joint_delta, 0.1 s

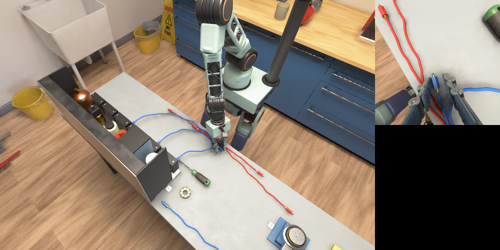R joints 8 31 22 147 -29 -4 -33, 307 129 25, 8 25 -97, 95 -31 0, 27. Torso joints 430. Base. Camera 791 365 976, -42 -39 -82, -66 75 -2

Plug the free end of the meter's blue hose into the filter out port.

R478497490492512523508500 B500500500
